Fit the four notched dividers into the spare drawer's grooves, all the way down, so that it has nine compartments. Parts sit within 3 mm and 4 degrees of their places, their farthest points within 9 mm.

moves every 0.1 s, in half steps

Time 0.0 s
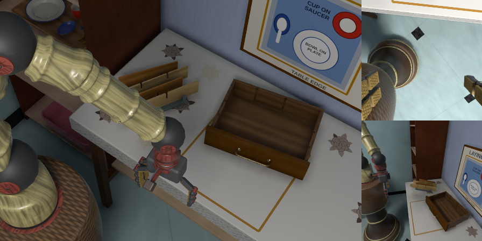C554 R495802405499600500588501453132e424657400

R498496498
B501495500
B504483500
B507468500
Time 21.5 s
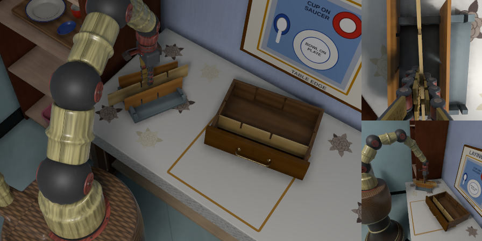C554 R478850547500600499547500412004e459704477

R504438496502498500500
R510420496500490502500
R518410493498482502500
R532416491498474502500
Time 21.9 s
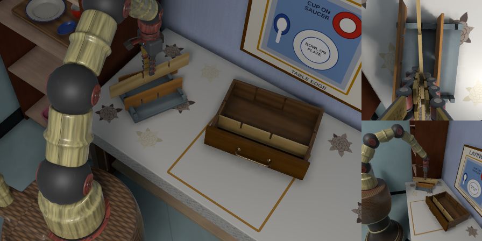C554 R480837546499600500553500415004e459695471

R543432486498468502500
R553448484496464502500
R557460482498462502500
R563472475500462500500
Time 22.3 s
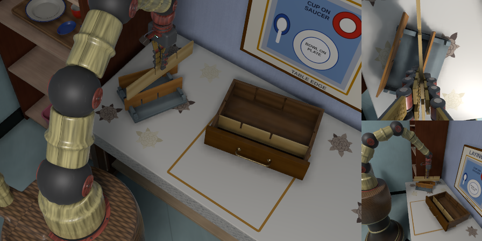C554 R491825543497600498574501433004e463691467

R565476471500462498500
R567480471500462498500
R569482471502460498500
R571486471502460498500
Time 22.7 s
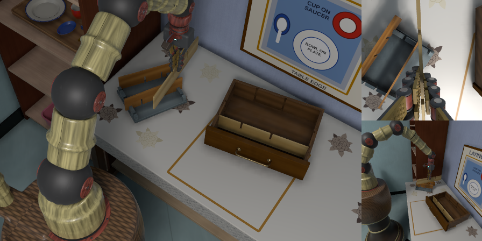C554 R505822538499600499590501456004e469689463

R571488469500462498500
R569488469500462498500
R569488471500462498500
R569490471500462498500
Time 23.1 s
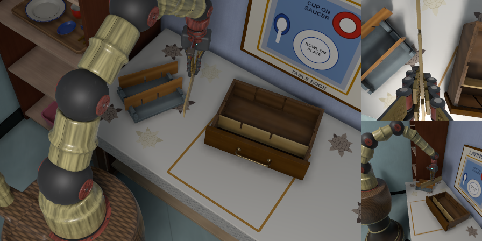C554 R520820532500600499598500482004e475688459

R569490469500462498500
R569492469500462500500
R569492471500462500500
R569494471500462498500
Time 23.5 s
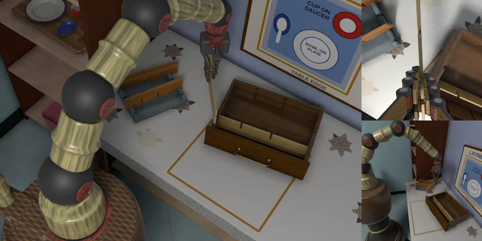C554 R534819527500600499600501510004e482690457

R569494471500462498500
R567496469500462498500
R567496471500460498500
R569496471502460498500
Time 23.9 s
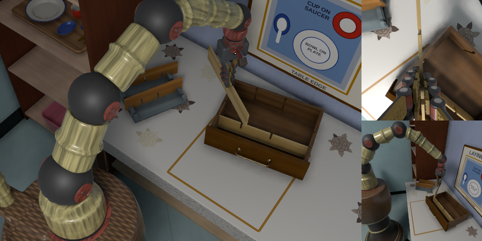C554 R548819521501600499593500537004e489692454

R569498471500462500500
R567500471500462500500
R565502473500462498500
R565502473500462498500
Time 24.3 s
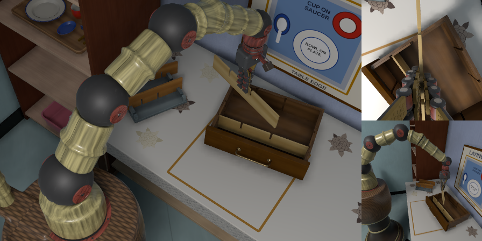C554 R562820516500600499579500561004e497695452

R563502473500462498500
R563504471500462498500
R561504473500462498500
R559508473500462498500
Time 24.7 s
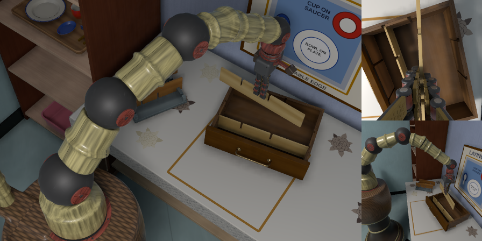C554 R576822510501600500559500580004e504700450

R555512476500464500500
R545524480502470500500
R533530487502476498500
R518530491500486498500
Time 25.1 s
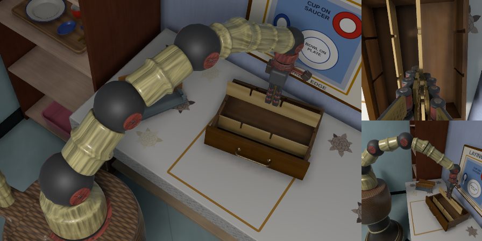C554 R585828507500600500542499591004e511707449

R506518496500494498500
R498508498
hold
R498496498500500500500
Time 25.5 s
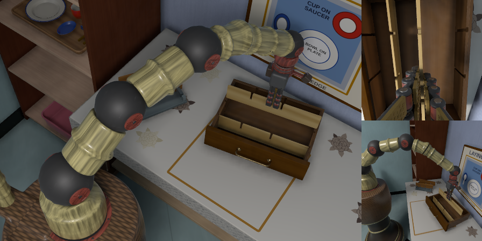C554 R586830507501600500541499591004e512709449

hold
hold
R496502500
R496510500
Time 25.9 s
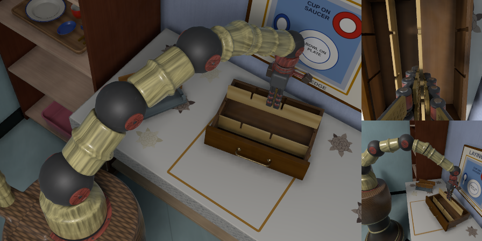C554 R586831507500600500541500591004e512710449

R496518500
R498522502
R498522502500498500500
R498518500
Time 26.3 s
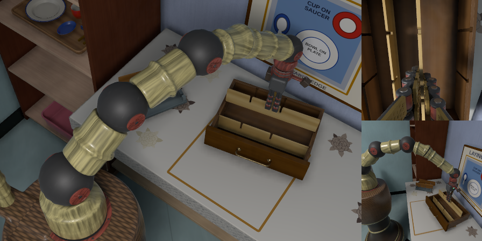C554 R586836507500600500540500592004e513713450

R498520498
R496526498
R498540498
R500550498
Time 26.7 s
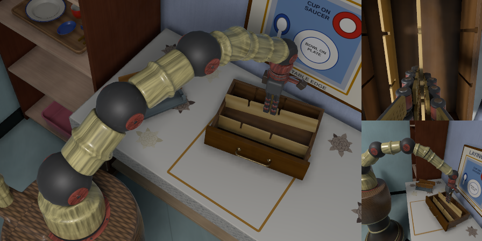C554 R585840508503600499540500592005e513716452

R502554496
R502562494
R502578494
R504592494
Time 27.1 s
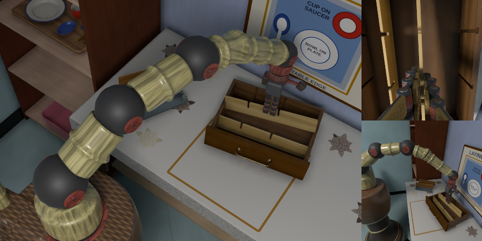C554 R585842508503600500540499592004e515720453

R504598494
R510508506500500502500
hold
hold
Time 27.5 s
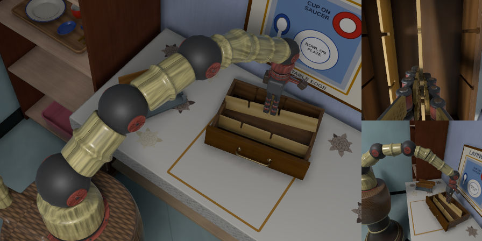C554 R586842508501600497541503591004e515720454

R506508502
hold
hold
R504506500
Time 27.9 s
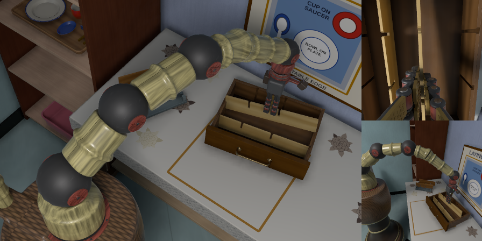C554 R586842508501600498541502591004e515720453

R502504500
hold
R500502498
R500500498
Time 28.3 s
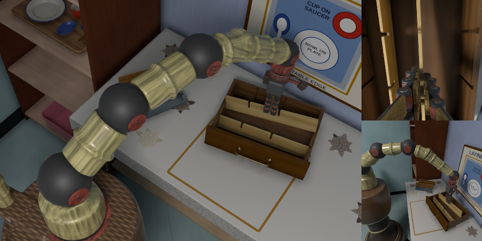C554 R586842508501600499541501591004e514718453

R498498498
R496498498
R496496496
R496494496
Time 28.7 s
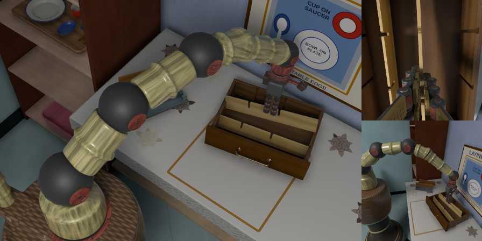C554 R586842508502600500540500591004e514717452

R496490498
R496484498502500502500
R498478498504500506500
R500474496506500510500
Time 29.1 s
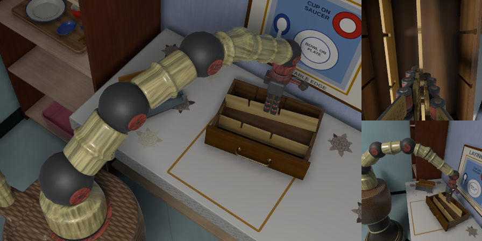C554 R586839508499600501540499592004e514715451

R502472496507500512500
R500474494506500510500
R498480496504500508500
R498484498502500506500
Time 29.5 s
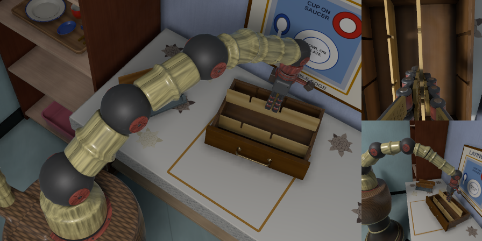C554 R586835507492600505541498591004e516715449

hold
R498494498
R496496498
hold
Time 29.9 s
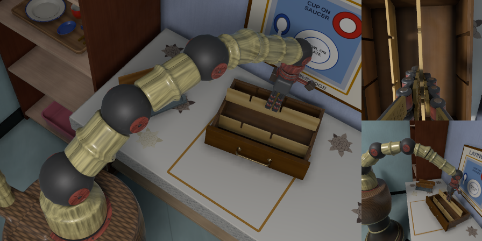C554 R586835507491599505541499591004e516715448

hold
hold
R496496498
R492496498
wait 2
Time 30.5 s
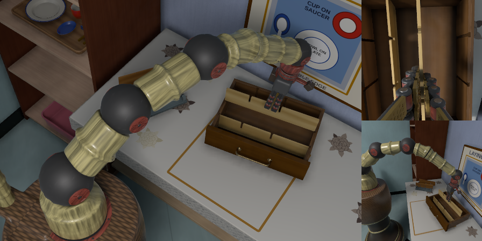C554 R585835507491599505541499591004e516715448

hold
R500498500
R502500502
R504500502500500502500
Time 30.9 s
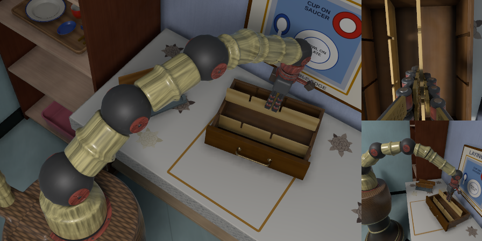C554 R586835507491599505541499591004e516715449

R502498500
R500498498
hold
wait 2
R496498498
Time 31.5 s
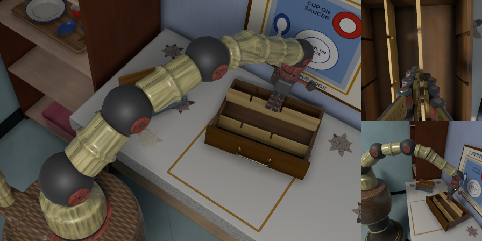C554 R587836507490599505541499591004e517717449

R496500498498500500500
R496504498
R496506500
R496510498
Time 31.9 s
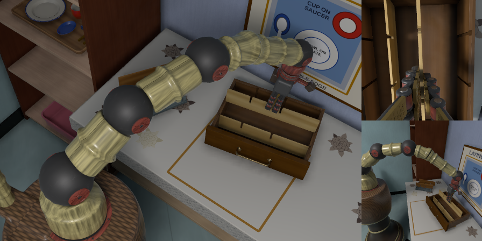C554 R587837507490599504541500591004e517718449

R496512498
R496516498
R498522498
R498528498
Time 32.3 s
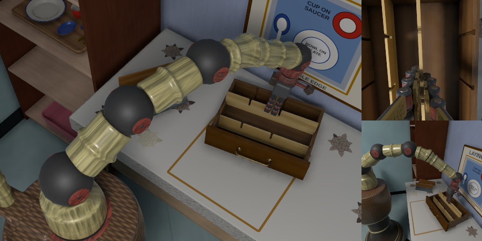C554 R586841507490599504541500591004e518720450

R498534498
R496534498
R498534498
R498530498
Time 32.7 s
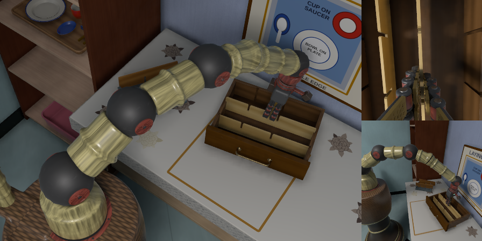C554 R586849507490599504541500591004e520725451

R498530498
R498522500
R496518500
R496508500
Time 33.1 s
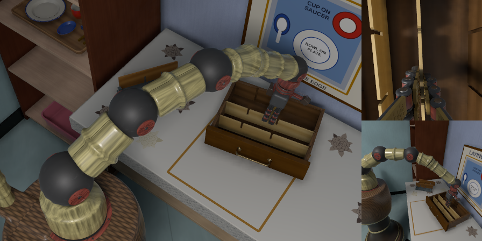C554 R587854507490599504541500591004e521729451

R496508498
hold
hold
R496504498500500500512
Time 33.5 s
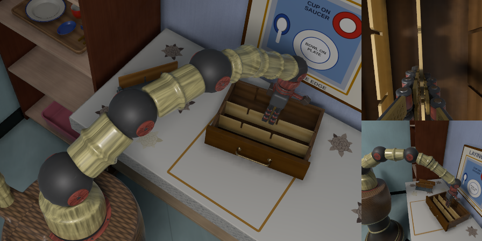C554 R587854507490599504541500591004e521730452

R496500498500500498516
hold
R496498498
hold
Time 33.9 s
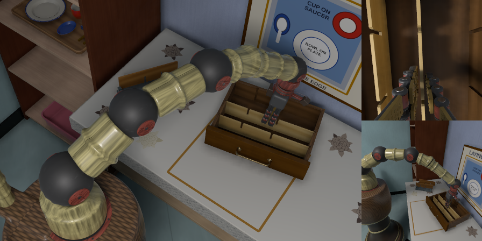C554 R587855507490599504541500591016e520730452

R496490498
hold
hold
hold
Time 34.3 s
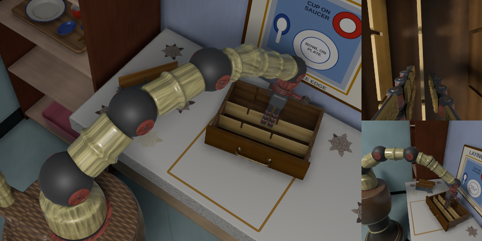C554 R586855507491599504541500591022e520729451

R498486498
R496472498500500500528
R492450502
R482436507500498500500
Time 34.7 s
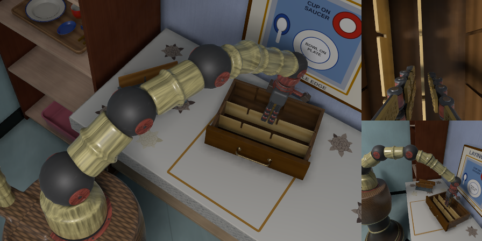C554 R586848508491599504541500591022e519725451

R463428522500492498500
R439434533500486498500
R420444547500482498500
R410454552498480498500
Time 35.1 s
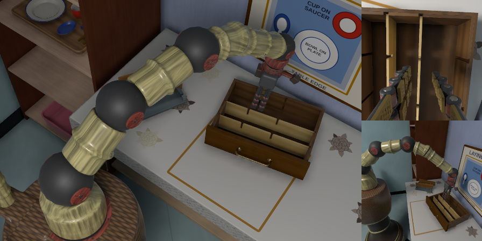C554 R573836515492600504531499595041e511713453

R406462556498478498500
R404464556500478498500
R404466554500476498500
R404466554500476498500
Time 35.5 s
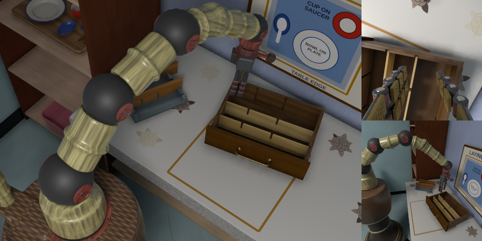C554 R554830527494600502515499599050e499705458

R404466556500476498500
R402470556500476498500
R402470556500476498500
R402472556500476500500
